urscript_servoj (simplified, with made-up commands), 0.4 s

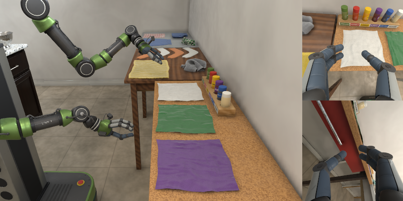R joints -35 -14 101 -27 -48 57, 534 -57 796, 99 -8 -9, 7 -24 97, 30, tips 0 -24 146, 12 23 147, -12 23 147. L joints 31 23 100 61 -99 61, 669 391 991, 77 -5 -64, -6 -100 0, 44, tips 0 31 146, 12 -30 147, -12 -30 147. Torso joints 570. Base. Camera 678 -885 1369, -5 89 -45, 100 4 -2
right: servoj([-0.6074, -0.2420, 1.7654, -0.4645, -0.8306, 0.9944])
right: rq_move(195)
right: set_thumb([0.000, -0.024, 0.146])
right: set_index([0.012, 0.023, 0.147])
right: set_middle([-0.012, 0.023, 0.147])
left: servoj([0.5376, 0.3991, 1.7448, 1.0636, -1.7333, 1.0589])
left: rq_move(167)
left: set_thumb([0.000, 0.031, 0.146])
left: set_index([0.012, -0.030, 0.147])
left: set_middle([-0.012, -0.030, 0.147])
set_torso([0.570])
set_base([0.000, 0.000, 0.0000])

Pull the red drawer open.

right: servoj([-0.7240, -0.1052, 1.4685, -0.7651, -0.7965, 1.1350])
right: rq_move(194)
set_base([0.000, 0.000, 0.0001])
